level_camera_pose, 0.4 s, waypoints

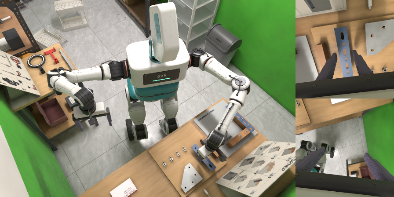R -245 1016 489, 0 100 0, -98 0 -21, 128. L 324 1253 414, 0 100 0, -82 0 -58, 51. Base. Camera 1312, 1 84 54, 100 -1 0
R439754372500600500402500479128 L581813354500600500418500442051 B500500500

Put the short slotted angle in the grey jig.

L581813354500600500418500442000
